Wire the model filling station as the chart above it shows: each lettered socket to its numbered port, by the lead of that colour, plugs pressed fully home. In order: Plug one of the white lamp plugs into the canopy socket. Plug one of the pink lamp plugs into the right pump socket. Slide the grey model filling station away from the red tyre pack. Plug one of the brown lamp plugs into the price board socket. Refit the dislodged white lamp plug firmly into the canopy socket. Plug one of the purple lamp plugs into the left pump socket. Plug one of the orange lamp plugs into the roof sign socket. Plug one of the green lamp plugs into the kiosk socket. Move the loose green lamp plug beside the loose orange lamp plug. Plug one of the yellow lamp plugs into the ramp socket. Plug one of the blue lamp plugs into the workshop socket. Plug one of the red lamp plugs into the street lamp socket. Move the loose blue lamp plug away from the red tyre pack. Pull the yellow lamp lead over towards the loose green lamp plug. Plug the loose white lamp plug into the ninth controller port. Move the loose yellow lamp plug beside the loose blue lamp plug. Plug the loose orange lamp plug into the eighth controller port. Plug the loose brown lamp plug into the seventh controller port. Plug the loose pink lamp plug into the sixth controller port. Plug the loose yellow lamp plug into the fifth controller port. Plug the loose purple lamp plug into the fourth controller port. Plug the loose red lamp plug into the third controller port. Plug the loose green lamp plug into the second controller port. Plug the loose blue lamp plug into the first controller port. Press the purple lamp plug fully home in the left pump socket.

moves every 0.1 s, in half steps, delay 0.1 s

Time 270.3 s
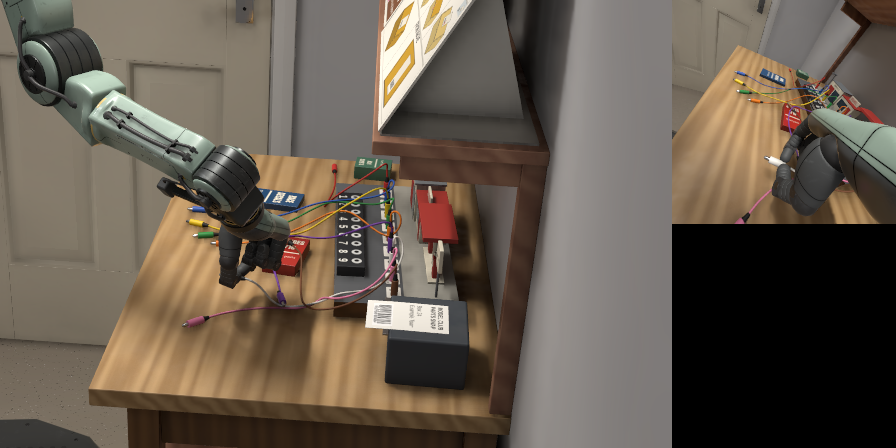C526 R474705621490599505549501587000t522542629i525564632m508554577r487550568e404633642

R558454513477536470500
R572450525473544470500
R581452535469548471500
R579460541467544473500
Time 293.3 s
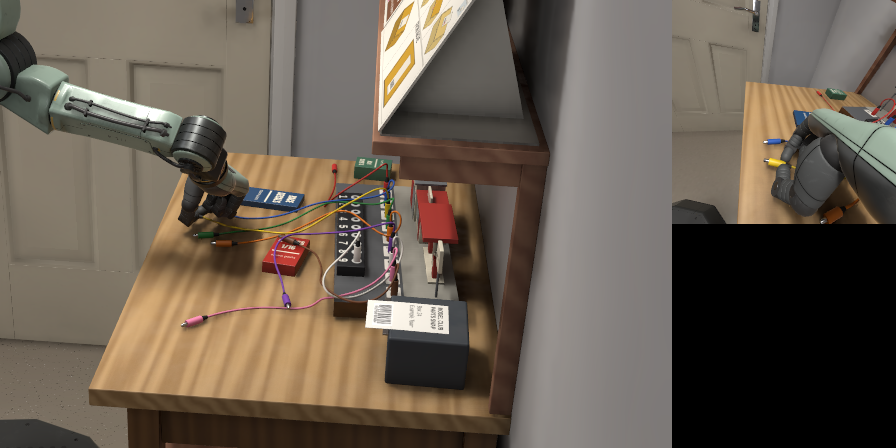C526 R449713689469593520554500584000t523541629i525565630m508553578r487550570e373642668

R483490582500456502500
R493508582502458502500
R499522570502466500500
R503528550502482500500
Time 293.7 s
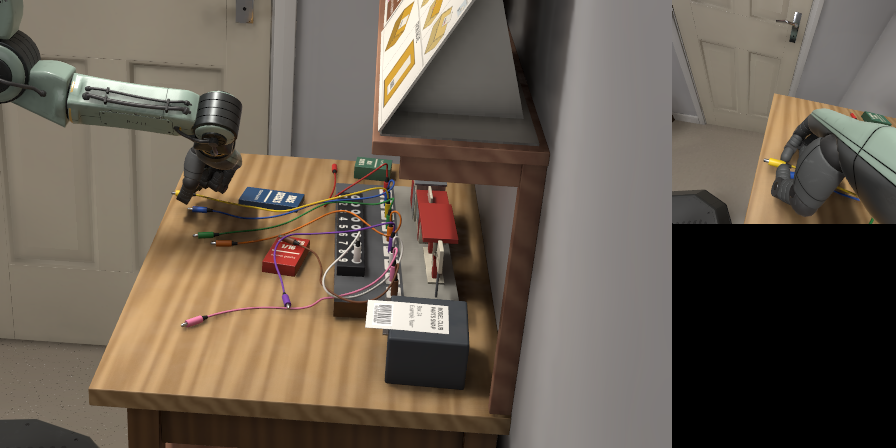C526 R444711705464593509527501596000t523541629i525565630m508553578r487550569e378642668

R503528530502494500500
R500520514
R502508506
hold
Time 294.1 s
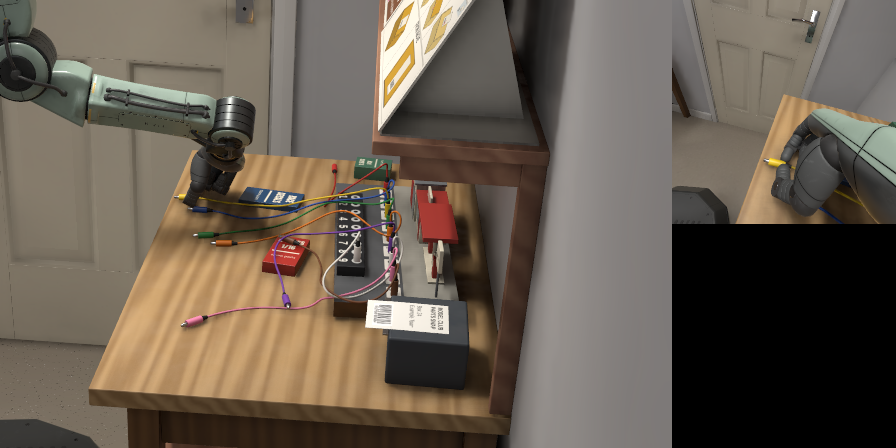C526 R445717712463593506518501598000t523541629i525565630m508553578r487550569e383641670

R500502500
hold
hold
hold
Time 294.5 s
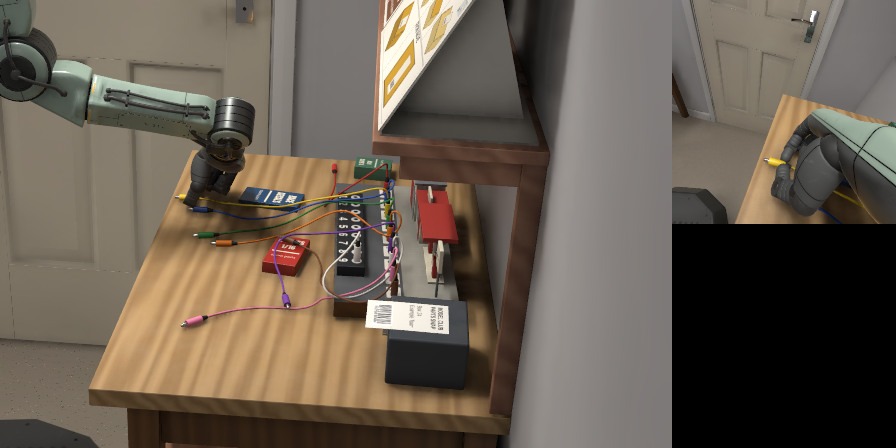C526 R445717713463593506519501598000t523541629i525565630m508553578r487550569e383641670

R500500504t500502499i500498499
R502498508t500499500i500499500
R502498508i500501500
R500498504t500499500
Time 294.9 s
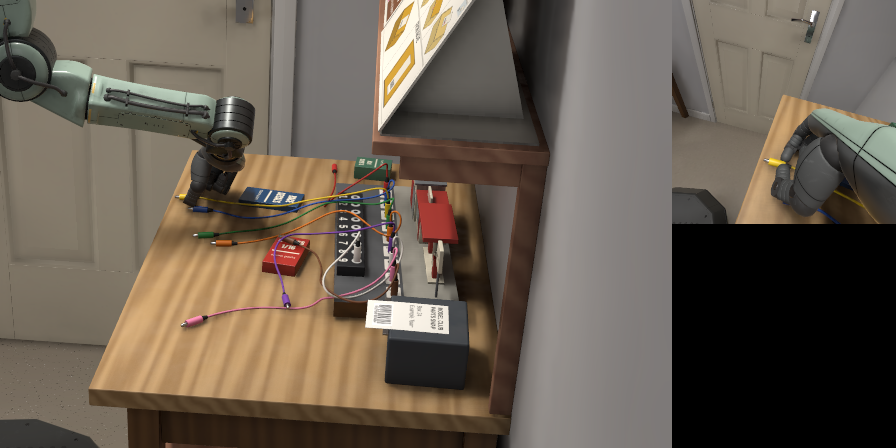C526 R445717714463593506518501598000t523540629i525565631m508553578r487550569e383641670

R500492500i500502500
R502484496t500498500i499505500m500499503r500499503
R510476484502498502500t500495500i499509500m500499507r500499506
R519472470502496502500t500491502i499511500m500500507r500499507
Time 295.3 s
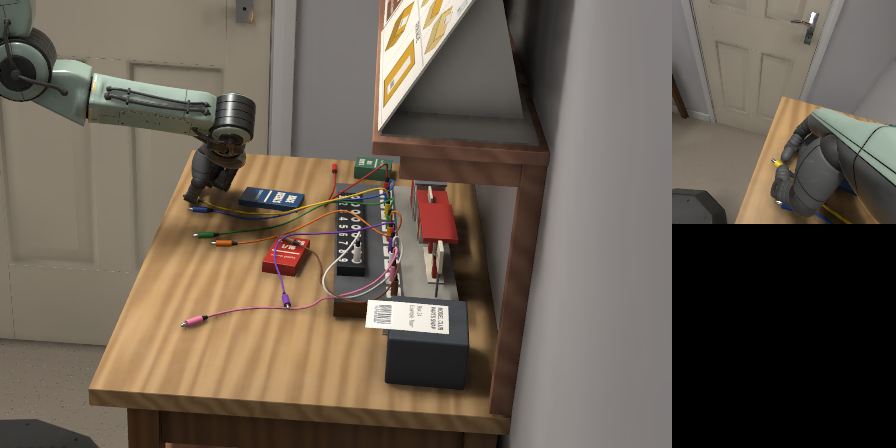C526 R445715714463593506519501598002t523539629i525567631m508553578r487550570e383641670

R533468453500492502500t500489501i499512500m500500507r500499506
R543470437500488504500t499490500i498510500m500500505r500499504
R553472421500486506500t500495499r500500503
R558476411500484506500t499499499m499500502r500500502
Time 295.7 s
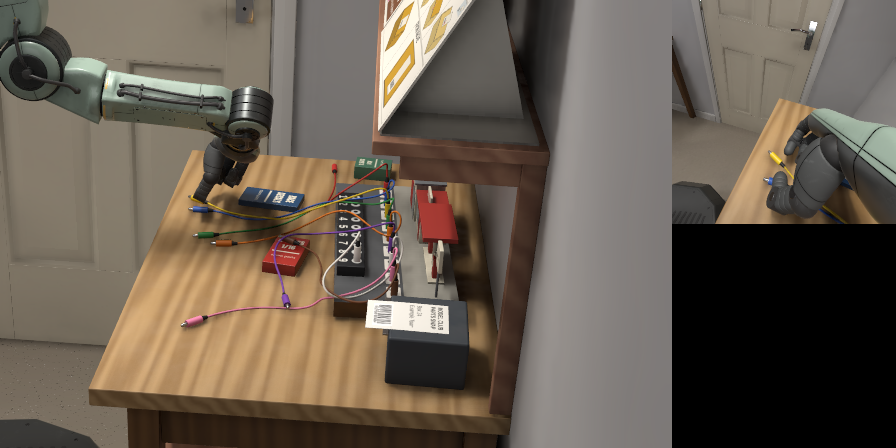C526 R452708704461592506513499599020t523528630i523582631m508552587r487548578e391640669

R562484407500482506500t500502500
R560490407498482506500m500500501
R552498415498484506500t500501500
R543506427498486504500
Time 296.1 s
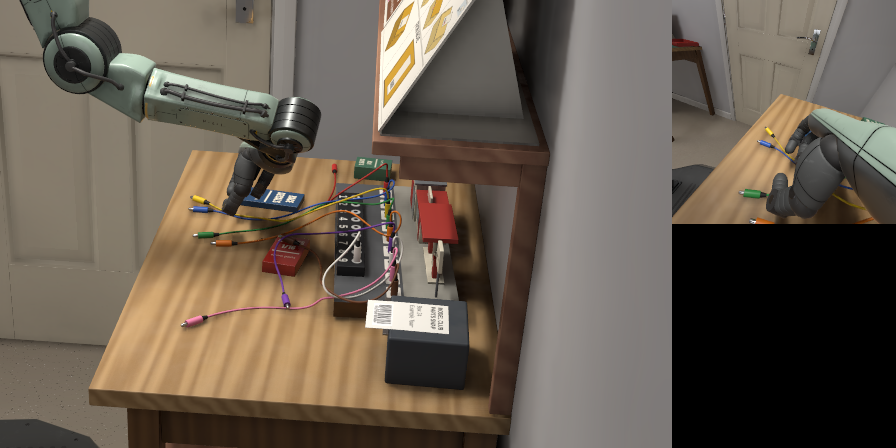C526 R466704681457590501499499600021t522528629i522584631m508552589r487548580e416631661

R529512445498490502500
R517516462498492502500
R508514478
R504506492
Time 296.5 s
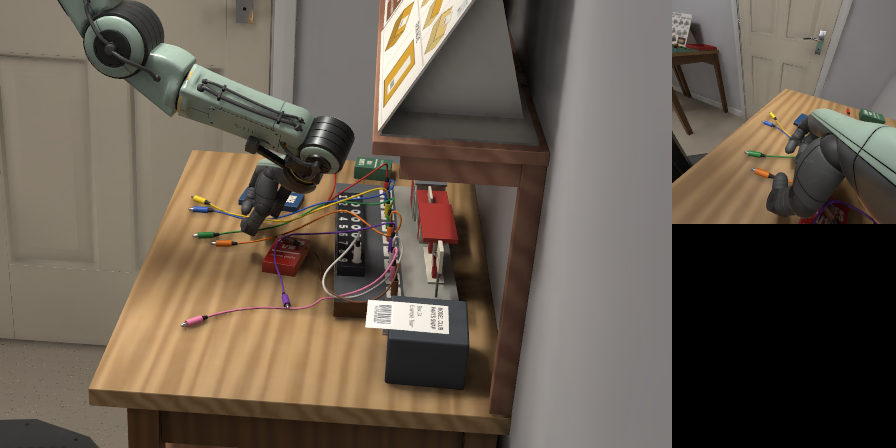C526 R471707670454589498493499600021t522528629i522584631m508552590r487548580e428624657

R502502498
R500500500
hold
hold
